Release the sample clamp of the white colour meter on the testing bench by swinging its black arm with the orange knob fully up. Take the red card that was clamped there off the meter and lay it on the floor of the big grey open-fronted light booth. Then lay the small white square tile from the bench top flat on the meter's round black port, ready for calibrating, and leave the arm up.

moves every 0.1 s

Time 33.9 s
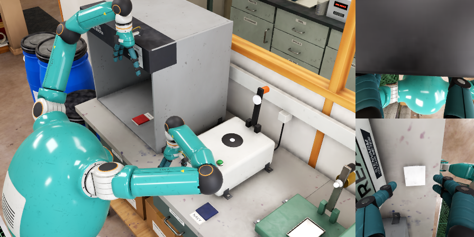C537 R496774535499600499422498437076t500453645i512546647m488546647e525715466 L453682587499600500562501422126t500575645i512426647m488426647e393660613

R502523499t500503500i500498500m500498500e501508500
R502524499t500499500i500501500m500501500e501508500
R501518500i500502500m500502500e501507501
R500513500
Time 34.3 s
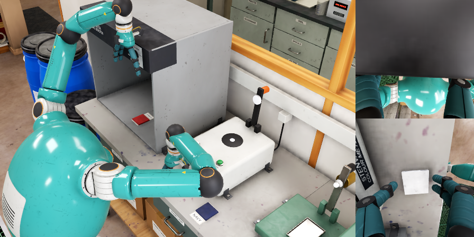C537 R497784535498600499422498438073t500455645i512544647m488545647e525719466 L453682587499600500562501422126t500575645i512426647m488426647e393660613

R500510500
R500509500
R500505500
hold
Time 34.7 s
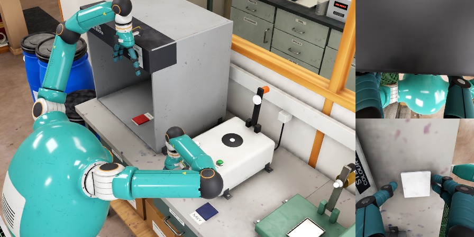C537 R497786535499600500422499438073t500454645i512545647m488545647e525720466 L452682587499600501562501422126t500575645i512426647m488426647e393660613

hold
R500497500499500501500
R500491500
R501482500
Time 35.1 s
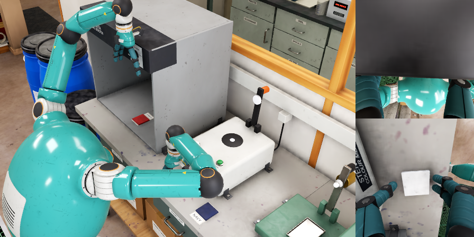C537 R497785535499600499422498438074t500454645i512545647m488545647e525719466 L453682587499600500562501422126t500575645i512426647m488426647e393660613

R500475500
R500478500
R500485500
R500493500
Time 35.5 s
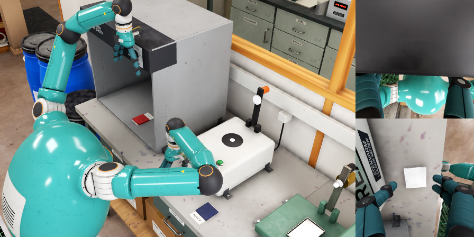C537 R497776535498600499422498438074t500454645i512545647m488545647e525716465 L453682587499600500562501422126t500575645i512426647m488426647e393660613

R500498500
hold
hold
R498507501
R497514501500499500500
